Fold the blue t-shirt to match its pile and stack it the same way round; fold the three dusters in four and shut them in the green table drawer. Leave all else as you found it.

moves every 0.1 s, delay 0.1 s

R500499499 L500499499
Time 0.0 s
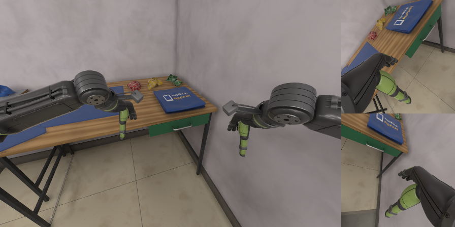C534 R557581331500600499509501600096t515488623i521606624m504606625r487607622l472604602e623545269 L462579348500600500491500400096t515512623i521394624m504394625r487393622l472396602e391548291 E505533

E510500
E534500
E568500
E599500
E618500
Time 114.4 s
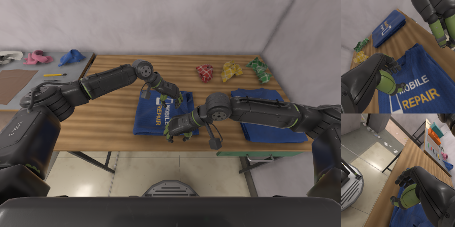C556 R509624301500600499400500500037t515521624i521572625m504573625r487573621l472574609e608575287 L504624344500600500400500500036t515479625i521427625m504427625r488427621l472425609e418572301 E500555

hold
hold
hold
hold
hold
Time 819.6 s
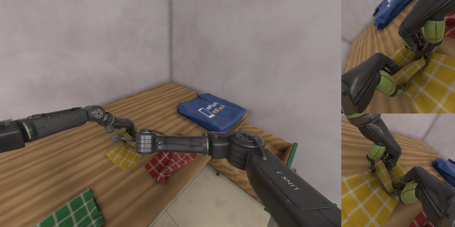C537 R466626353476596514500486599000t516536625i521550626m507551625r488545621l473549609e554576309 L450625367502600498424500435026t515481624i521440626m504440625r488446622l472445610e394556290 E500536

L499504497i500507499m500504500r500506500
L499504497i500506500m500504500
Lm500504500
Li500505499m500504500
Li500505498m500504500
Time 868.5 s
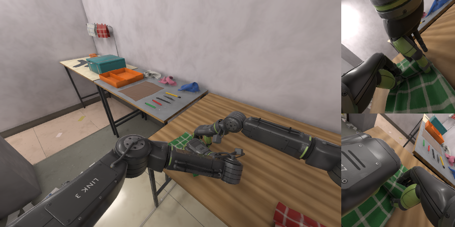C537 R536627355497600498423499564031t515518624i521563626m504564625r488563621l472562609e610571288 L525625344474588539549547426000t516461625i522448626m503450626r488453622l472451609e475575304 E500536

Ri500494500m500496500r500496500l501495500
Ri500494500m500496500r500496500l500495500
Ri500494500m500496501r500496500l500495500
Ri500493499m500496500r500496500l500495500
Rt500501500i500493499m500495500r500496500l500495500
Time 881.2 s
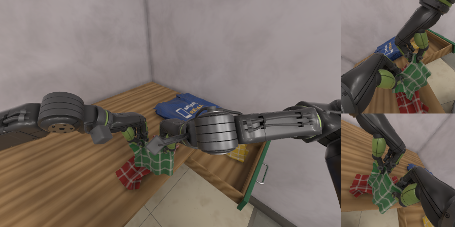C537 R497584317479597509460483590000t516533623i522549625m505546625r488547621l472549609e596547299 L481581319523597503437517424000t517461625i522447627m504451626r488453622l472451609e385554275 E500536

B502505426
B502504429
B502504432
B502504435
B502504439
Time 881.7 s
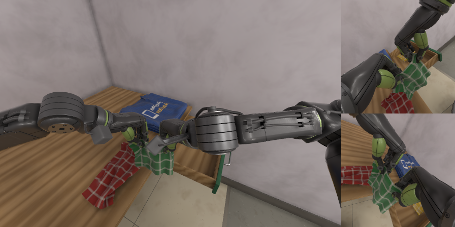C537 R497584317479597509460483590000t516533623i522549625m505546625r488547621l472549609e596547299 L481581319523597503437517424000t517461625i522447627m504451626r488453622l472451609e384554275 E500536

B502503443
B501503448
B501502452
B501502456
B501502460
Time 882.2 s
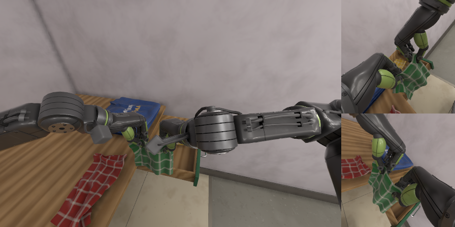C537 R496584317479597509460483590000t516533623i522549625m505546625r488547621l472549609e594547301 L481580320522597503437517425000t517461625i522446627m504451626r488453622l472451609e383554276 E500536

B501503465
B501503470
B501502475
B501501480
B501501485
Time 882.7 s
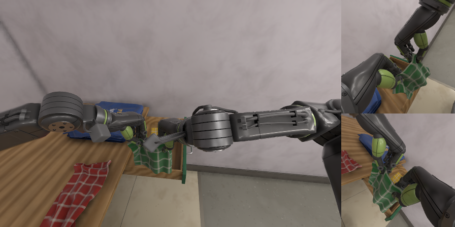C537 R495584319479597509460483590000t516533623i522549625m505546625r488547621l472549609e593547302 L480581321523597503437517425000t517461625i522446627m504451626r488453622l472451609e382554276 E500536

B500501490
B500501495
hold
hold
hold
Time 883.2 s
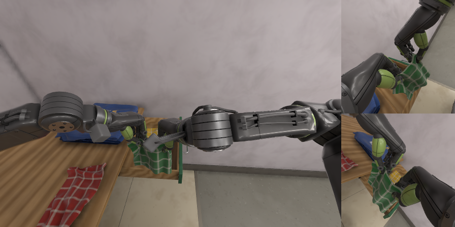C537 R495584319479597509460483590000t516533623i522549625m505546625r488547621l472549609e593547302 L480581321523597503437517424000t517461625i522446627m504451626r488453622l472451609e382554276 E500536

hold
R501499499 L501499499500500500500
hold
hold
hold
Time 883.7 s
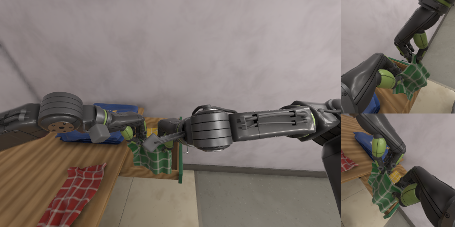C537 R495584319479597509459483590000t516533623i522549625m505546625r488547621l472549609e592547302 L480581321523597503437518425000t517461625i522446627m504451626r488453622l472451609e382554276 E500536

hold
hold
hold
hold
R498506498 L497506497
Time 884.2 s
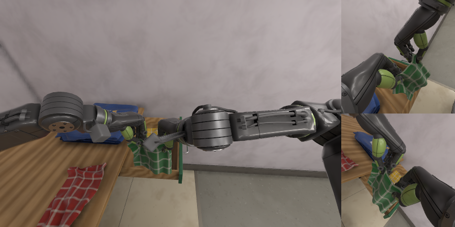C537 R495584319479597509459483590000t516533623i522549625m505546625r488547621l472549609e593547302 L480581321523597503437517424000t517461625i522446627m504451626r488453622l472451609e382554276 E500536

R495514497500498500500 L494514495500499501500
R491522495500497500500 L491523493500497501500
R489527495500497500500 L489528493499496500500
R490530495499496500500 L490530493499497500500
R492529497499496500500 L492529495500497501500
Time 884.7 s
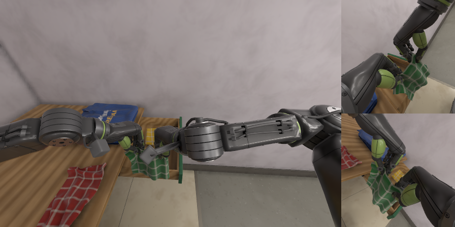C537 R491593317479598508457484589000t516533623i522549625m505546625r488547621l472549609e589553304 L476590319522597503440516422000t517461625i522446627m504451626r488453622l472451609e379558271 E500536

R496528498e498517501 L496528497500497501500e499506495
R499528499500498500500e500516500 L499527498e500508497
R501528500500499500500e501517499 L500527499499500501500
R502527501499500500500 L500527500
R501522502 L501522502
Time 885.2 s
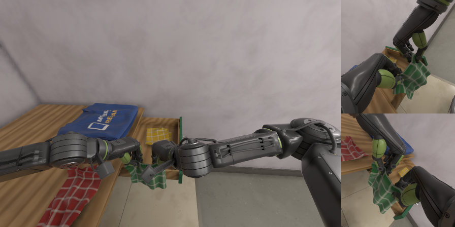C537 R489609317479598506452485587000t516533623i522549625m505546625r488547621l472549609e588562305 L474606318521598503443515420000t517461625i522446627m504451626r488453622l472451609e377564268 E500536

R501518503499500500500 L501518503499500501500
R501512506499500499500 L501512506
R502508510498500499500 L501508510499500501500
R502505516498500499500 L501505516498500502500
R503503521498500499500e501495500 L502503521498500502500
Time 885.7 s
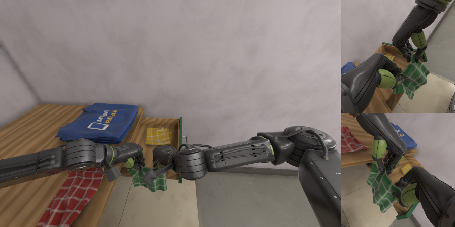C537 R489618320481598503452488587000t516533623i522549625m505546625r488547621l472549609e588568304 L474615321520598501442513419000t517461625i522446627m504451626r488453622l472451609e379567270 E500536

R503502525498500499500e499492501 L502502525498500502500
R503502526498500499500 L502503526498500502500
R503503525 L502504524
R503504523499500500500 L502505522499500501500
R503505522 L501506521
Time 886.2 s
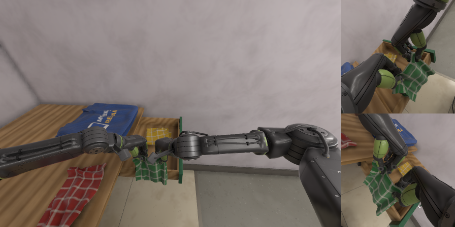C537 R490621332483598499452492587000t516533623i522549625m505546625r488547621l472549609e588566304 L475618333517598497442508419000t517461625i522446627m504451626r488453622l472451609e384568278 E500536

R502506522 L501507521
R502507521 L501508521
R503509520 L501509520
R503509518 L501510518
R502509517e494502502 L500510517
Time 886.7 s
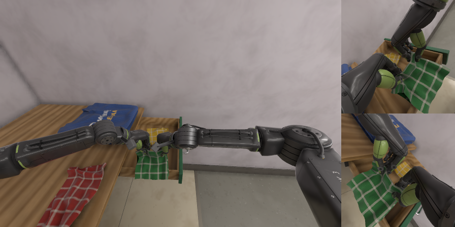C537 R491625344483598498452493588000t516533623i522549625m505546625r488547621l472549609e586568305 L476622345517599496442507419000t517461625i522446627m504451626r488453622l472451609e389570284 E500536

R502510516500500499500e492500503 L500510515500500501500
R502510515 L501511514
R502511514499500500500 L501512513499500501500
R503512513499500500500 L500512512
R503512512499500499500 L500512511499500501500e509501508
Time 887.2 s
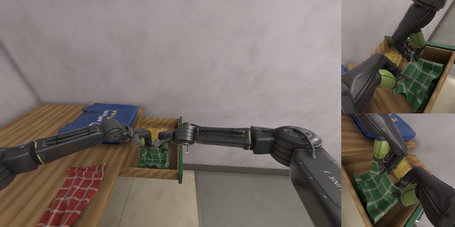C537 R491632352483599497452494588000t516533623i522549625m505546625r488547621l472549609e583569306 L476629353516599495442505419000t517461625i522446627m504451626r488453622l472451609e394573288 E500536

R502512510 L500512510
R502511509499500499500 L500511510500500501500
R502511509 L500512509500500501500
R502510509 L500511508499500501500
R502510508499500500500 L500511507
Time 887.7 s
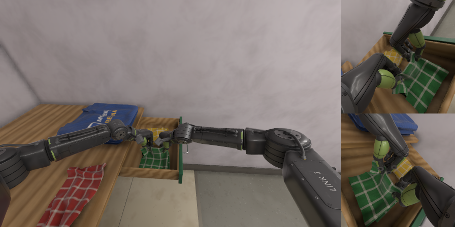C537 R491638358485599495452497588000t516533623i522549625m505546625r488547621l472549609e579572306 L476635359515599494442504419000t517460625i522446627m504451626r488453622l472451609e399575292 E500536

R502510507 L499510507500500501500
R502509506 L500510506500500501500
R502507504 L500508504
R502505503500501499500 L499505502
hold
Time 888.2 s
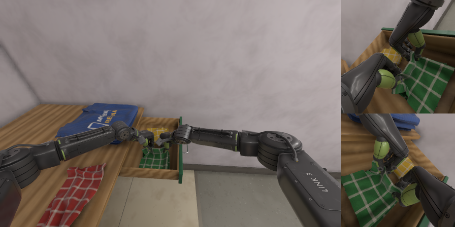C537 R492644362485599494452498588000t516533623i522549625m505546625r488547621l472549609e576575306 L477641363514599493442502419000t517460625i522446627m504451626r488453622l472451609e403578294 E500536

R502500500500500500500
L499499499
hold
hold
R502500501t504537481i496476487m501490494 L499502500t504459477
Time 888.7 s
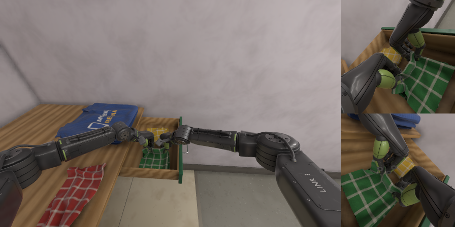C537 R492645362485599494452498588000t516533623i522549625m505546625r488547621l472549609e575575307 L477642363514599493442502419000t517460625i522446627m504451626r488453622l472451609e403578294 E500536

R502502502t502528488i498486493m500497497r499506501l499505501 L499505501t502471485i497519491m501504496r499495500l499495501
R502502502t500507498i499506501m500512501r499511501l498512501 L499506502t499496496i499500498m500490500r499485501l499488501
R502500502t499492501i501517500m500520501r500520500l499519501 L500505503t497514500i499486500m500484500r499481500l500482500
R501498503t499487501i503518500m500517500r500517500l501517499 L500503502t497517500i498486498m500486499r501487500
R501498503500500500500t499486502i502516499m500514500 L501501502t498517501i499486499m501486500r501491499l501493499
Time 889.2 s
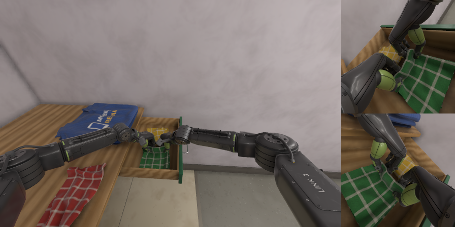C537 R492646363485599494452498588013t515533623i520560626m504561625r487562622l471564610e575576306 L476645365514599493442502419012t516466624i522439626m504439625r487437622l471436610e404579294 E500536

R501497503t500494501i500506500m500506500l501505499 L500499503t500507500i499494499m500493500l501494499
R501497503t500499501 L500497504t500501500i500499500r500497500
R501497504t500501500 L500496504
R502496505e496496502 L500496504r500499500
R502495505e498495501 L500496505
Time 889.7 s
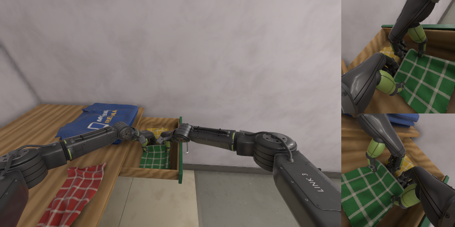C537 R492646366485599494452498588031t515524625i521570626m504569625r487569622l472572609e574576307 L476645367514599493442502419031t515476624i521430625m504430625r488431622l473428609e405580295 E500536

R502494505e498496501 L500495506
R503494506 L500493507
R503492507 L500491507
R502490508 L500490507
R502487508 L500487508
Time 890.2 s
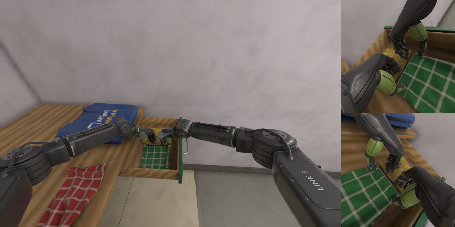C537 R494643370485599494452498588031t515524624i521570626m504569625r487569622l472572609e573574307 L476642371514599493442502419030t515476624i521431625m504430625r488430622l473428609e407579296 E500536

R502483507 L500483508
R502480505 L499480506
R503473502503500501500 L499473503502500499500
R503466498506500503500 L498466499505500497500e488485497
R504459492507500504500e521481497 L497459493507500495500
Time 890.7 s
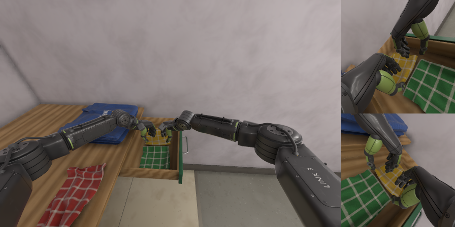C537 R494632373484599497452495588031t515524624i521570626m504569625r487569622l472572609e574569308 L475631374515599495442504419030t515476624i521431625m504430625r488430622l473428609e408575297 E500536

R504455487507500504500e522479496 L496455488507500495500
R504455484508500504500e525482493 L496455485507500495500
R504459483508500505500e522488493 L496459483507500495500
R503467484506500504500e519489493 L497466485506500495500
R502474487504500503500 L498474488504500496500
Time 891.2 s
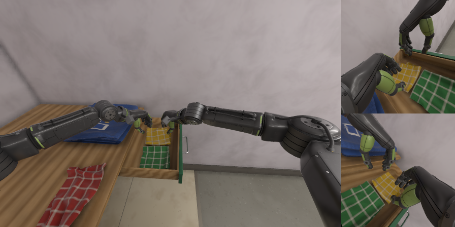C537 R496610367476597511454479586031t515524624i521570626m504569625r487569622l472572609e586560305 L473609368524597508443521420030t515476624i521431625m504430625r488430622l473428609e395567291 E500536

R502487492502500501500 L499486492
R501494497
hold
hold
L500499499
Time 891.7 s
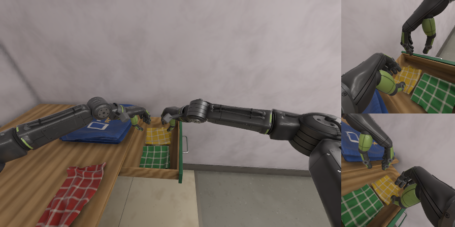C537 R496604365475596513454476586031t515524624i521570626m504569625r487569622l472572609e590557304 L472603366527596510444524421030t515476624i521431625m504430625r488430622l473428609e392565287 E500536

hold
R501499498
R502499498
hold
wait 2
R507498494t500492500i500508500m500508500r500508500l500508500 L499497493501499501500t500508500i500492500m500493500r500492500l500493500
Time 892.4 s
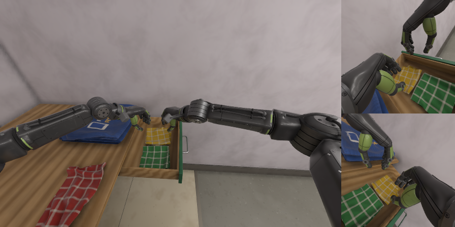C537 R497604364475596513454476586031t515524624i521570626m504569625r487569622l472572609e590557304 L472603366526596510444524421030t515476624i521431625m504430625r488430622l473428609e392565287 E500536

R514496487501500499500 L497495485501497502500
R523493480501500497500 L495493477501496502500m500494500l500494500
R529491475501501497500 L493492471501495503500
R532491473501501497500 L492491468501494503500
R532491473501501497500 L492491468501494503500
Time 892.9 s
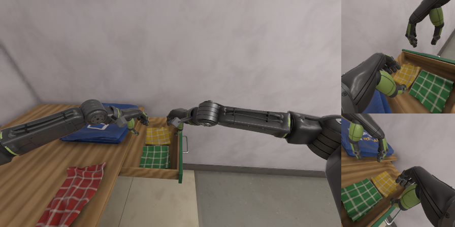C537 R506602357478596515454476585046t515517624i521578626m504577625r487577622l472580609e599555299 L470601358523597513447523418046t515483624i521423625m504423625r488422622l473421609e387563282 E500536

R531491473500501496500e528489478 L492492469501494504500
R531492473500501496500 L492492470500494504500
R531492473501501496500 L492492470500494503500
R531492473501501497500 L492492469501494503500
R531491473500500497500 L492491469501494504500
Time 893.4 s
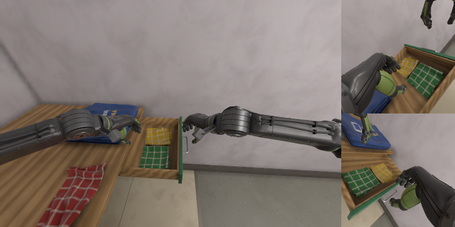C537 R523598344485597517454477586046t515516624i521578626m504577625r487577622l472580609e615552286 L464598342515597517456522413046t515484624i521423625m504423625r488422622l473420609e380561273 E500536

R530492474500500496500 L492492470500495504500
R524493479500501497500 L494494475500496503500
R517495485500501498500 L495495482500497502500
R509497492 L497497491500498501500
L499499497
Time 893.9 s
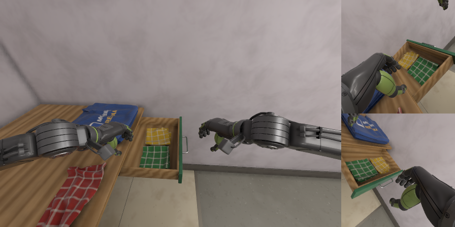C536 R537595332489598518454479586046t515516624i521578626m504577625r487577622l472580609e625552273 L460594328508598520463521410046t515484624i521423625m504423625r488422622l473420609e376560267 E500536

hold
hold
hold
hold
L501499499
hold
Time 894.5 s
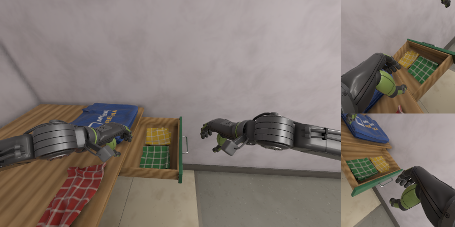C537 R538594332490598518454479586046t515516624i521578626m504577625r487577622l472580609e626552271 L460594328508598519464521409046t515484624i521423625m504423625r488422622l473420609e376560266 E500536

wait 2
B500500501
B500499506
B501498514
B502496522
B502495528
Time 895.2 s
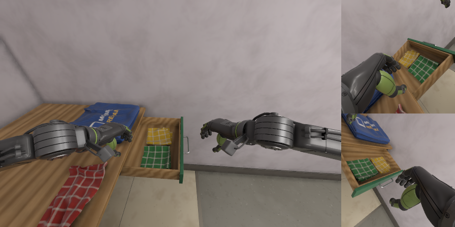C536 R538594332490598518454479586046t515516624i521578626m504577625r487577622l472580609e626552272 L460594328508598519464521409046t515484624i521423625m504423625r488422622l473420609e376560267 E500536

B503494535
L501499499 B503494541
B504493548
B504491555
B505489561
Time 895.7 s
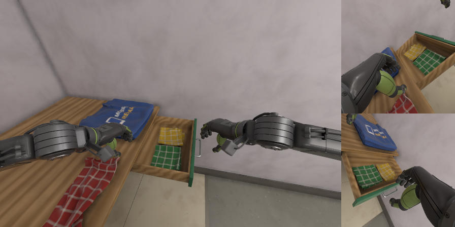C537 R538595331490598518454480586046t515516624i521578626m504577625r487577622l472580609e627552270 L461595327508598519464521409046t515484624i521423625m504423625r488422622l473420609e377560265 E500536

B505488565
B505488568
B506488572
B507489576
B507489579
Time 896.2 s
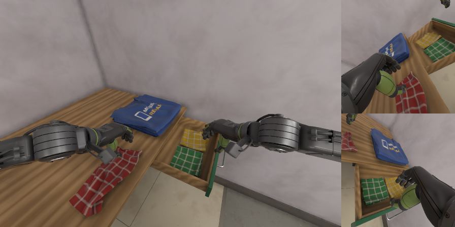C537 R539594330490598518454479586046t515516624i521578626m504577625r487577622l472580609e628552268 L462594326507598520463521409046t515484624i521423625m504423625r488422622l473420609e378559266 E500536

B507488581
B507487583
B508487584
B508488585
B508488585
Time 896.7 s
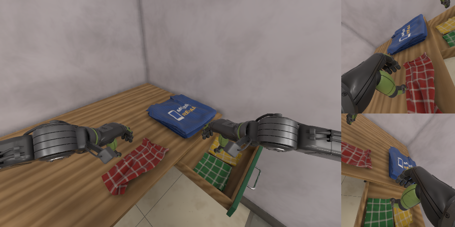C537 R539594331490598518454479586046t515516624i521578626m504577625r487577622l472580609e627552270 L461594327507598520463521409046t515484624i521423625m504423625r488422622l473420609e377559267 E500536

B508487585
B507487583
B507487581
B507488578
B507488575
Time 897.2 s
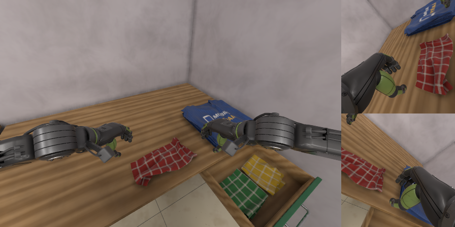C537 R538595331490598518454480586046t515516624i521578626m504577625r487577622l472580609e627552270 L461595327508598519464521409046t515484624i521423625m504423625r488422622l473420609e377560266 E500536

B506489572
B506490567
B505491562
B504491556
B503491551
